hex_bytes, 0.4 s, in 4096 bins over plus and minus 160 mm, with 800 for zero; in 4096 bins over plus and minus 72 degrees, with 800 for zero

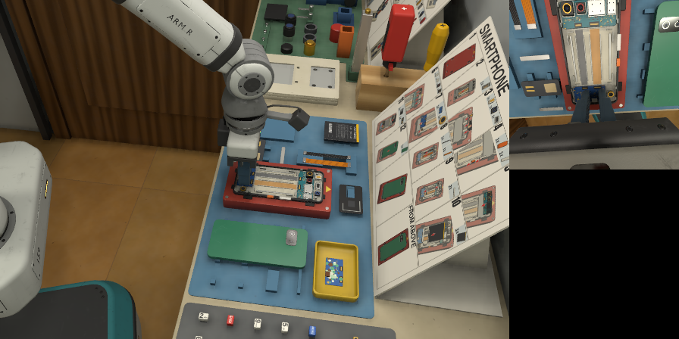R -5 643 601, 0 100 0, -10 0 -99, 14. Base. Camera 681, 1 72 69, 100 -2 0

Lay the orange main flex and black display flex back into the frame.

8377CE7547FF7FF77ADFC800800800
